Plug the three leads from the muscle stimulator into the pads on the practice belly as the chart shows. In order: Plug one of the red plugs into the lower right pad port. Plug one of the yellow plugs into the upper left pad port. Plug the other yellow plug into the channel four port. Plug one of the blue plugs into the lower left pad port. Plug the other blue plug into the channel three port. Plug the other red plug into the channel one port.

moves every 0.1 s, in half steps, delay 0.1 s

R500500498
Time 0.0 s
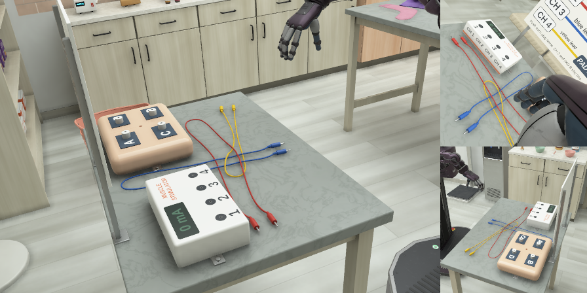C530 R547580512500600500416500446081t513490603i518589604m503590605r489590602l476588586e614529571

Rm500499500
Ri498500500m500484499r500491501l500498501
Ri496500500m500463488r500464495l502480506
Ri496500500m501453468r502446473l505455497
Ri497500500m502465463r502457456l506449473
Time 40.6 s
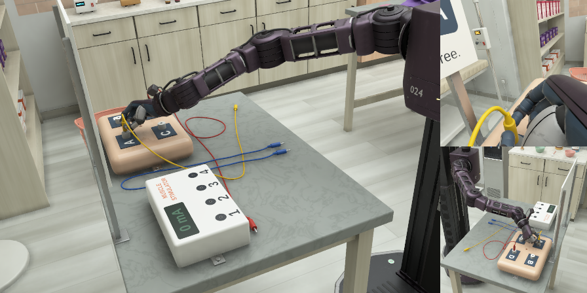C530 R425619505428561466450490586004t516525590i515546593m505538553r491536547l482535543e527583531

Rt498491500i498512498m500499503r500500501l500500501
Rt499495500m500499506r500498505l500498504
Rt499501500i499506500m500498506r500499504l500499503
Ri500501500m500500505l501498504
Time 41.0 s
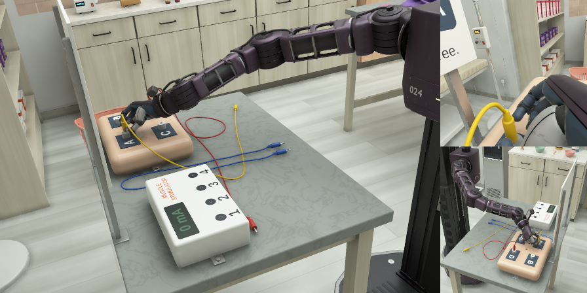C530 R425620505429561466450490586017t515518590i514557591m505536557r491535550l481534545e527583531

R506496501m500500504r501498503l500500502
R512492504r501498503
R523484510l500500501
R534476516r500501502l501499502
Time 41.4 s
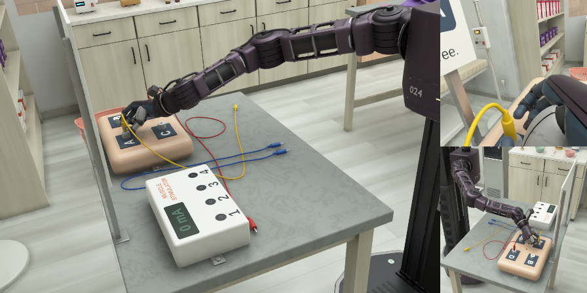C530 R426619505429561466450490586013t514521591i514557591m505536562r492533553l481534548e528582533

R547466520m500500501
R557460526
R564454529e537470569
R566452531e542466568
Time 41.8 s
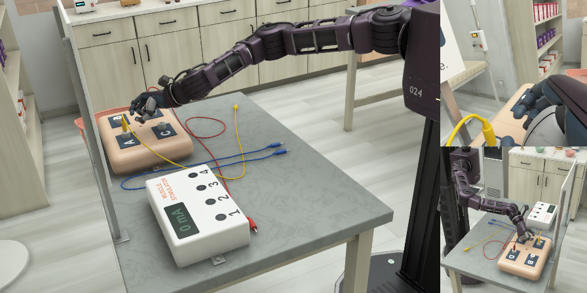C530 R435613510428561466450489586013t514522591i514557591m505536562r492534555l482533550e534578545

R557456526
R541468519
R523482510
hold
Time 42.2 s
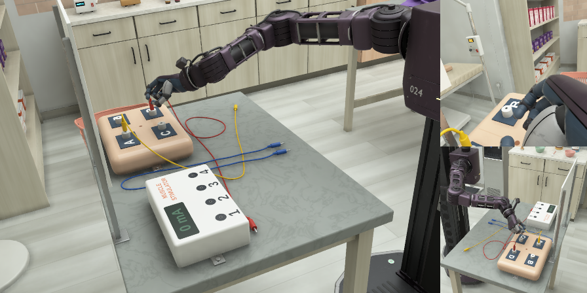C530 R445606515428561466450489586013t514522591i514557591m505536563r492534555l482533550e539574553

hold
hold
R495504493498500500500
R484510487494502501500
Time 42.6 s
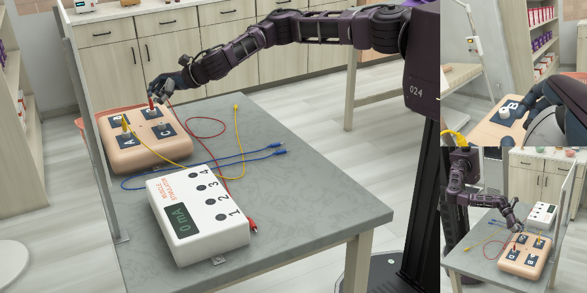C530 R445605515429561465450490586013t514522591i514557591m505536563r492534555l482533550e539574553

R465522476490506500500
R451532468486510502500
R447536465486510502500
R449534467488508502500
